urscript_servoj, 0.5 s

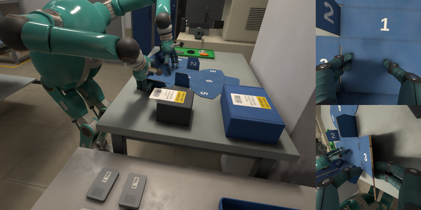R joints 100 84 -77 90 -38 62 -72, 549 -214 910, 2 71 -70, -6 -70 -71, 24, tips 0 -22 130, 12 21 131, -12 18 130. L joints 134 43 -105 93 -84 66 -14, 567 36 870, 26 3 -97, -1 -100 -3, 74, tips 0 44 145, 12 -45 146, -12 -49 145. Torso joints 381. Base. Camera 822 -882 1246, -28 79 -54, 93 35 3
servoj([1.7515, 1.4649, -1.3474, 1.5663, -0.6681, 1.0839, -1.2548]) # right
rq_move(206) # right
set_thumb([0.000, -0.022, 0.130]) # right
set_index([0.012, 0.021, 0.131]) # right
set_middle([-0.012, 0.018, 0.130]) # right
servoj([2.3384, 0.7590, -1.8275, 1.6274, -1.4727, 1.1445, -0.2486]) # left
rq_move(105) # left
set_thumb([0.000, 0.044, 0.145]) # left
set_index([0.012, -0.045, 0.146]) # left
set_middle([-0.012, -0.049, 0.145]) # left
set_torso([0.381])
set_base([0.000, 0.000, 0.0000])

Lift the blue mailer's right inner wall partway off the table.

servoj([1.7471, 1.4391, -1.3197, 1.5723, -0.6529, 1.0722, -1.2866]) # right
set_middle([-0.012, 0.019, 0.130]) # right
servoj([2.3178, 0.7411, -1.8448, 1.6168, -1.4847, 1.1370, -0.2432]) # left
set_thumb([0.000, 0.046, 0.146]) # left
set_index([0.012, -0.046, 0.146]) # left
set_middle([-0.012, -0.045, 0.147]) # left
set_base([0.000, 0.000, -0.0001])
